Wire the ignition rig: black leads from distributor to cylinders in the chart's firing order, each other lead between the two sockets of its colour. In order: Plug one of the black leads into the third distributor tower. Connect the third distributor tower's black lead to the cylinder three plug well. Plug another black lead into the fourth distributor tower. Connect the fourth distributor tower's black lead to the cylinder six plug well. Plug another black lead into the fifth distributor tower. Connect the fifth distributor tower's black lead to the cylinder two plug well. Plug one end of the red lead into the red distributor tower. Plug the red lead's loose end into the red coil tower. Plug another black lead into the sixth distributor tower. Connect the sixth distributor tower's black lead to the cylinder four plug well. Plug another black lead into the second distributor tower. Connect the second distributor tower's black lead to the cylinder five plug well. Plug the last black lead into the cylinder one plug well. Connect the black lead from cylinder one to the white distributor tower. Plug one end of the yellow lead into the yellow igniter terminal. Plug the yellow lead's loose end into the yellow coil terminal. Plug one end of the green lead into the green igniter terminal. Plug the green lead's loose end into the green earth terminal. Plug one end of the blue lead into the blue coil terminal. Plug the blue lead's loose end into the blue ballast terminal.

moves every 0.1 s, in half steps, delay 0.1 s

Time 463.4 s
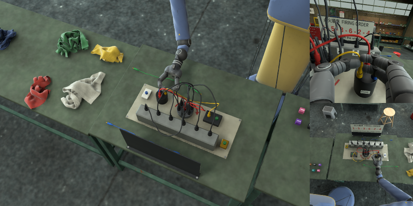C562 R481907486459513410409495541000t500487657i515505659m485512660e503810630

R503504501t500517489i500486491
R501502502t500512493i500492494m500489493
R502498504t500502498i500503499m500498497
Rt500495501i500511501m500504499
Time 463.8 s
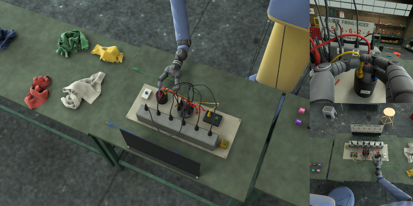C562 R481907486459513410409495541001t500486657i515507659m485513661e503810630

Rt500494501i500512500m500505499
R507494510t500494502i500511501m500505500e497492499
R511490517t500496501i500506500
R515484524t500499500i500501500m500501500
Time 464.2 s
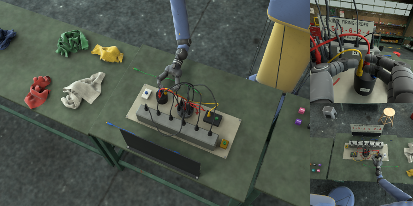C562 R481907488459513410409495541016t500480659i515519660m485518660e503808630

R517486530t500501500
R512490519
Rt500501500
R503498501
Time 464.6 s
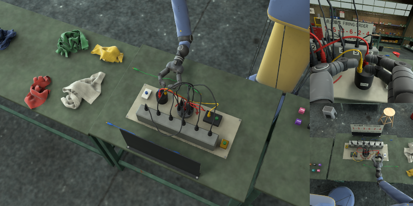C562 R483905492459513410409495541015t500481659i515518660m485518660e503807633

hold
R503496501
hold
hold
R503494503
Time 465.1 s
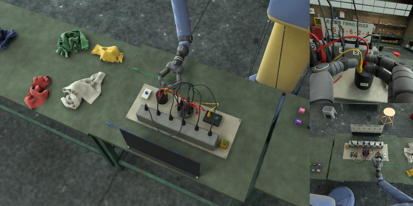C562 R483905492459513410409495541015t500481659i515518660m485518660e503807633

hold
hold
R504498498
hold
R505494513503498503500
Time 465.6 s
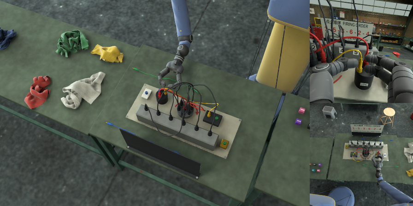C562 R483905492459513410409495541015t500481659i515518660m485518660e503807633

R507490536511498506500
R504488555522498510500
R497488564533496516500
R483492563544492521500
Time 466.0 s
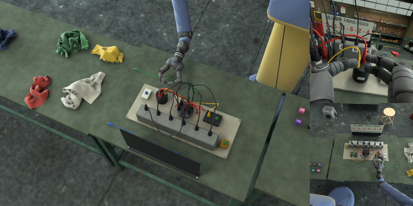C562 R484904501459521411409484538015t500481659i515518660m485518660e503795642

R470496558551488522500
R462498553558484523500
R460500549559480521500
R455498547560476518500
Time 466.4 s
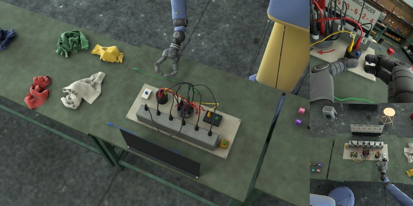C562 R476905514461547421412456518015t500481659i515518660m485518660e506777653

R455498543559474516500
R454500541558472514500
R453504542558470514500
R452506540557468511500
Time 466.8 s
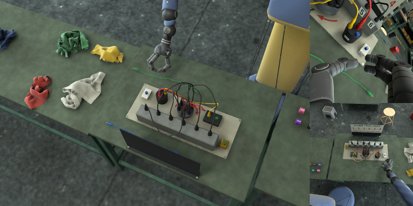C562 R466906524467573440419445479015t500481659i515518660m485518660e508769657

R449508539557466506500
R445512539556466504500
R442518538555464503500
R437528535554462499500
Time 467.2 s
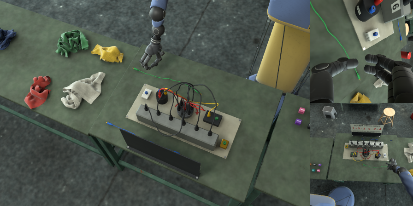C562 R454910534474590466433458439015t500481659i515518660m485518660e504774650

R428542535552460495500
R431554532547464493500e465566393
R441560525538472493500e470558393
R457558516526482495500
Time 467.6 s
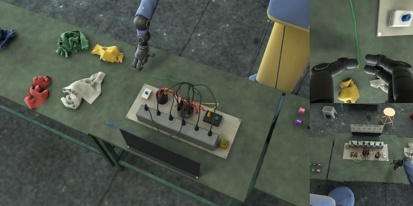C562 R439921543484599493454487412015t500481659i515518660m485518660e498785631

R479554507513492499500
R494536502
R502516499
R504502498501500502500
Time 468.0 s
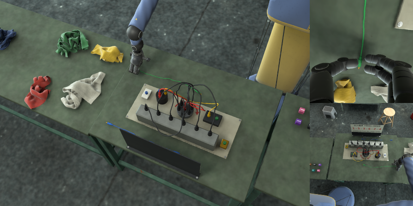C562 R434931545486599501459495409015t500481659i515518660m485518660e497791625

R504498498
hold
hold
hold
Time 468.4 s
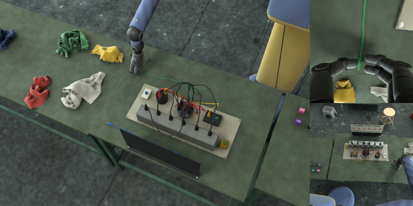C562 R434931544486599501459495409015t500481659i515518660m485518660e497791624

R502496499
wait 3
R503498501500502500500
R502502504500506500500
R500502504501508502500
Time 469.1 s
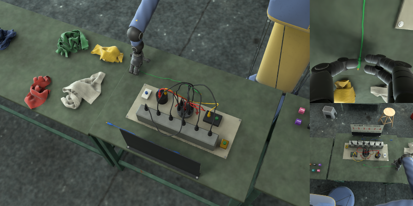C562 R434931544486599501458495409015t500481659i515518660m485518660e497791624

R500502504501508502500
R502502504498508501500
R502502504498508501500
R500502504501506502500
